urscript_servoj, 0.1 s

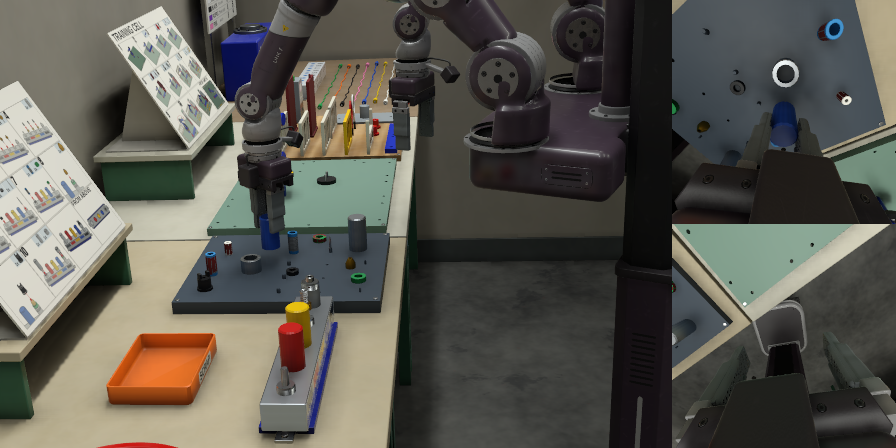R joints -20 11 30 113 0 26 20, 352 -81 155, 0 0 -100, 0 -100 0, 94. L joints 8 36 31 82 1 31 65, 482 248 73, 0 -1 -100, 96 -28 1, 32. Torso joints 803. Base. Camera -442 1526 648, 49 -80 -35, -86 -50 -6
servoj([-0.3560, 0.1904, 0.5224, 1.9777, -0.0008, 0.4521, 0.3567]) # right
rq_move(0) # right
servoj([0.1435, 0.6296, 0.5458, 1.4245, 0.0135, 0.5355, 1.1280]) # left
rq_move(168) # left
set_torso([0.803])
set_base([0.000, 0.000, 0.0000])

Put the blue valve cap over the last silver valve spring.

servoj([0.2453, 0.5181, 0.5783, 1.5351, 0.0292, 0.5066, 1.3264]) # left
rq_move(254) # left
set_base([0.000, 0.000, -0.0002])
